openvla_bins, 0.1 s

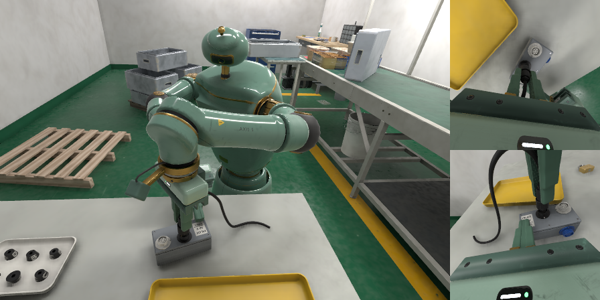R -60 151 533, 30 80 -53, -94 15 -31, 0. L -86 142 470, -5 86 51, -63 -43 65, 18. Camera 466, 4 -86 -52

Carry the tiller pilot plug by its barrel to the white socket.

128 128 128 128 128 128 0 127 128 127 127 140 135 27
